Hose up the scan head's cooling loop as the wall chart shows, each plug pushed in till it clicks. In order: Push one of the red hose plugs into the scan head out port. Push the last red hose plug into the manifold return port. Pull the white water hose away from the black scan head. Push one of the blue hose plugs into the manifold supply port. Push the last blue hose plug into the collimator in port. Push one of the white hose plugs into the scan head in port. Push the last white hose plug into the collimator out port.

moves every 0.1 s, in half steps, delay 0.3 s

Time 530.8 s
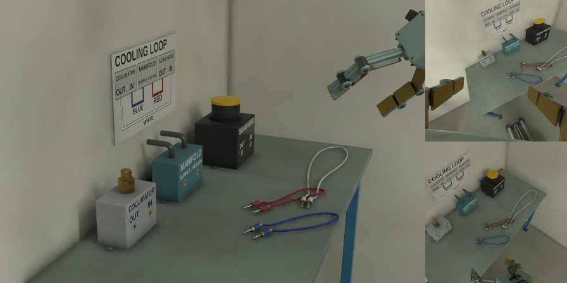C518 R581591583437571533572536560176e711452513

hold
B505500500
B517500500
B532500500
B543500500
B545500500
B537500500
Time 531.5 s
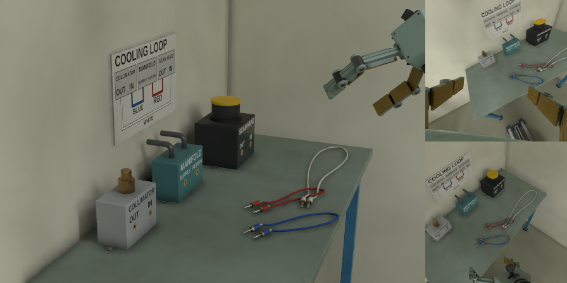C518 R577591584437570533572536560176e708452514

B523500500
hold
hold
hold
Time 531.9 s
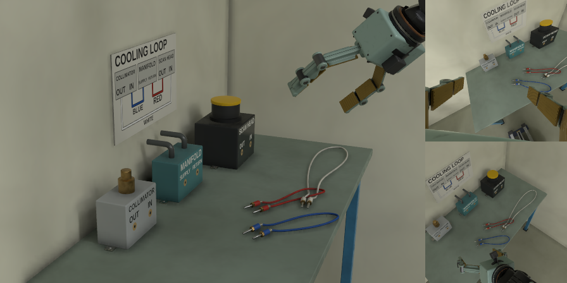C518 R559591590438571533572535560176e691452521

hold
hold
hold
R499504506499500502460
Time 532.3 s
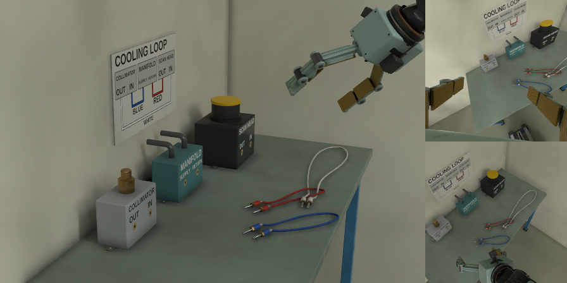C518 R560591590437571533572536560176e690452521

R497508512497502501460
R495510516496502502460
R496510519494502503460
R498514520491502504460
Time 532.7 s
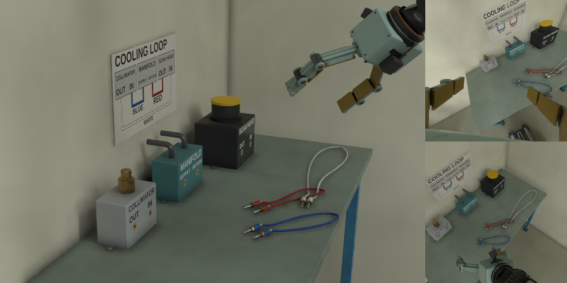C518 R560591591437570533572536560175e689452521

R497514521490502506460
R497514521490504506460
R498514522490504506460
R493522535484506507460
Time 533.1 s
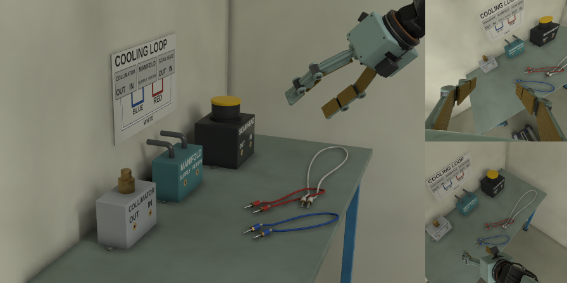C518 R558594595436570531572540557113e686452524

R488534551478510510460
R485546565470514512466
R483554576464516514500
R484558586460518513500
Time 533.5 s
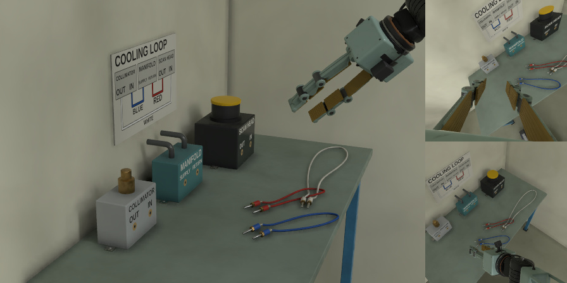C518 R557598601434570526572550549055e680453529

R481564591456518511500
R480562588454518510500
R480560588455518509500
R479562590455518506500
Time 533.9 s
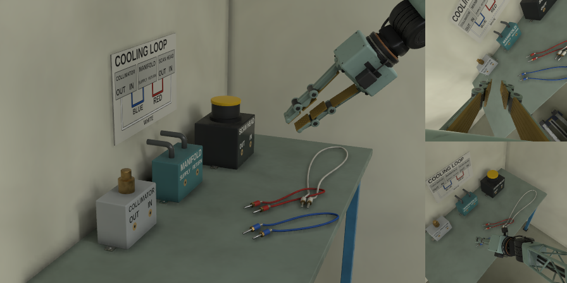C518 R553611618430570514571567523028e665458549

R480562588454518503500
R479562590455518501500
R480562588456518500500
R480562588455520497500
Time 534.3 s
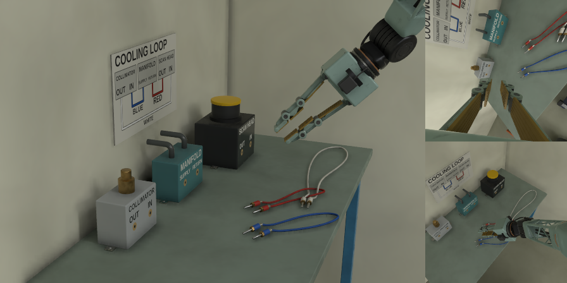C518 R549624637428569498569572490028e652469578

R480562588455520494500
R479562587456518492500
R479564590457518491500
R479562587459518487500
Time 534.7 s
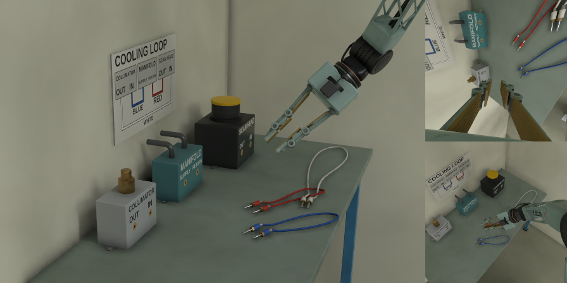C518 R545638656429568482568560457028e644486604

R481560584460518486500
R482564573463518485500
R484574558465516484500
R487574539471514485500
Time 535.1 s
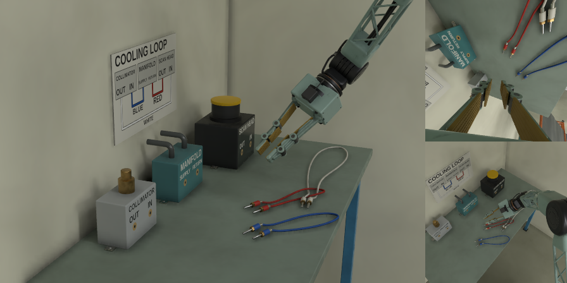C518 R541651675433567467566533433028e637508627

R491570520477512488500
R495556509485510494500
R496540502
R500520500500504500500
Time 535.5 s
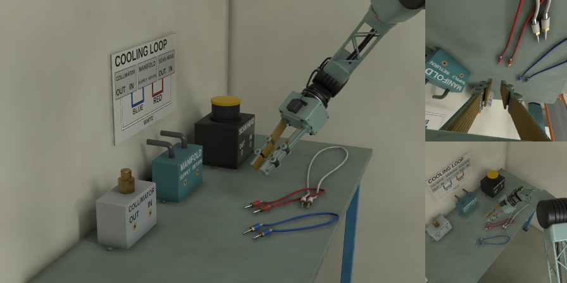C518 R539667686439566455563505422028e631532643

R500508500
hold
hold
R498510499503500499500
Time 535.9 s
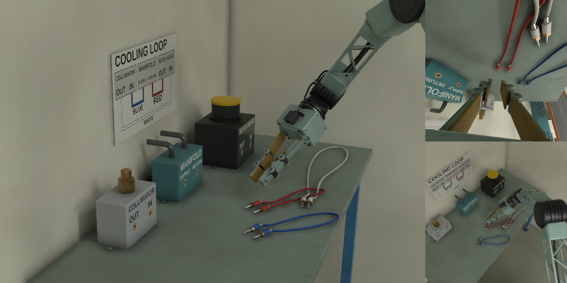C518 R538674687439564454560499420028e629541648

R499526497504500498500
R498544496504502498500
R498550496504502498500
R499548497
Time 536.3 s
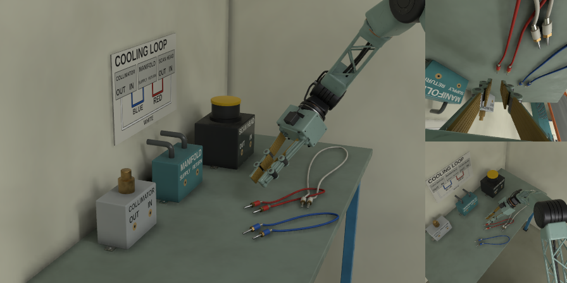C518 R538676687439565455560500420028e629541648

R499540497502500497500
R500532500
R500524500
R500514500
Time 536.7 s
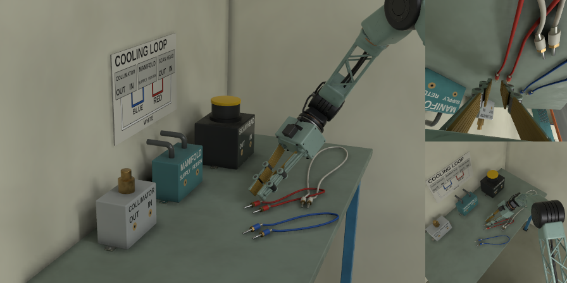C518 R538686686440567456559500420028e627545649

hold
R500500500
R500500500500500500472
R500500500
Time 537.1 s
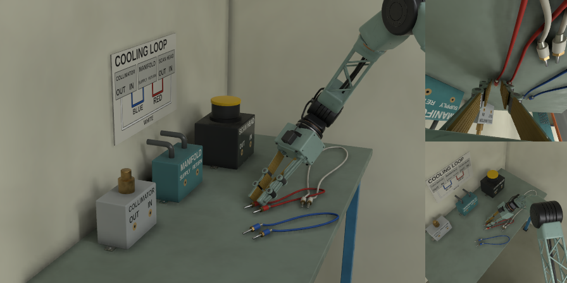C518 R538691686441568456559500420028e626549650

hold
hold
hold
hold
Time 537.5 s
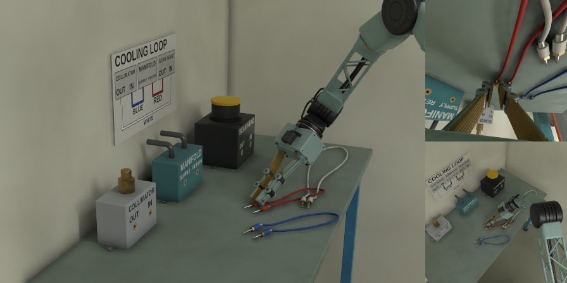C518 R538690686441568456559500420014e626549650

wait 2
R501486503
R501470505500502500500
R502446513500506500500
R503430523500512500500
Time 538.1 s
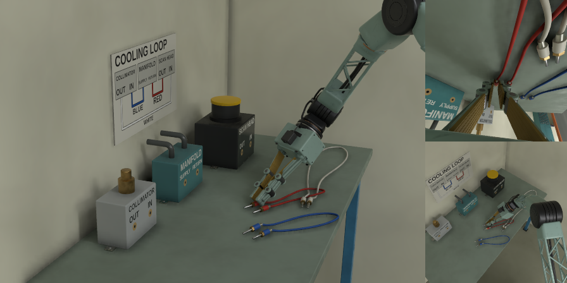C518 R538690686441568456559500420013e626549650

R508424542500522500500
R512434563499530502500
R520464588498538503500
R524488609500544504500
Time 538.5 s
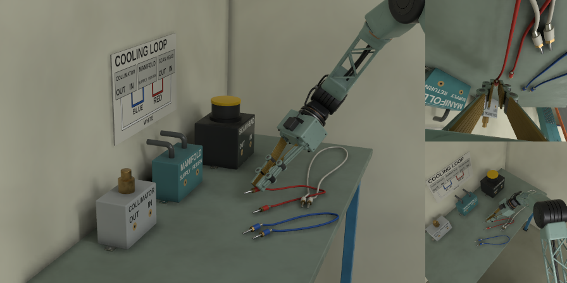C518 R538678690438568461553501416013e629541648

R525504622501546505500
R527506623502548504500
R527508623502550504500
R527506623503550502500
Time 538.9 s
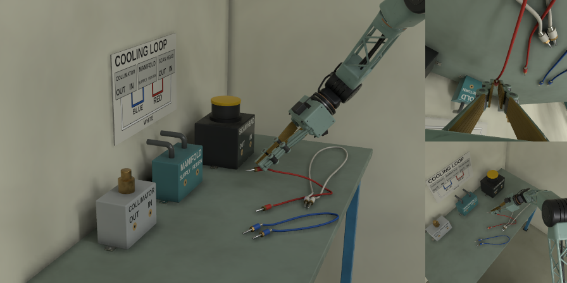C518 R542671710428566478528499404013e637535648

R527506623505550503500
R525506619505548503500
R519508606506544501500
R508514588504536500500
